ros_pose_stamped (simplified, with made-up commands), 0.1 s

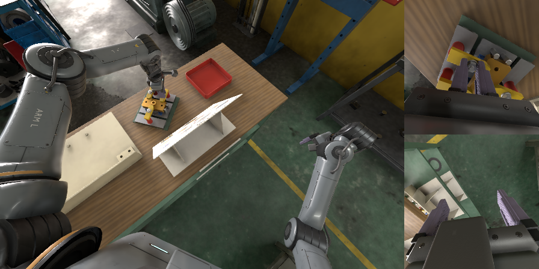R 542 -360 126, 0 0 -100, -74 -67 0, 94. L 599 398 96, 1 0 -100, -92 -38 0, 18. Base. Camera 212 20 776, 34 13 -93, 37 -93 0
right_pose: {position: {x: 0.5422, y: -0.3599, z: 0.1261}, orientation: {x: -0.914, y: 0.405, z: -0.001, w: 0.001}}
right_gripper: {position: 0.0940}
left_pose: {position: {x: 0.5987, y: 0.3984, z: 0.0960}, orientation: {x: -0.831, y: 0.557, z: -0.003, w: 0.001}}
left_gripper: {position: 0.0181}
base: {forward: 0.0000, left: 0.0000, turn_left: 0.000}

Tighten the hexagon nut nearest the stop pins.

right_pose: {position: {x: 0.5419, y: -0.3599, z: 0.1260}, orientation: {x: -0.914, y: 0.405, z: -0.001, w: 0.001}}
left_pose: {position: {x: 0.5987, y: 0.3983, z: 0.0960}, orientation: {x: -0.829, y: 0.560, z: -0.002, w: 0.001}}
left_gripper: {position: 0.0331}
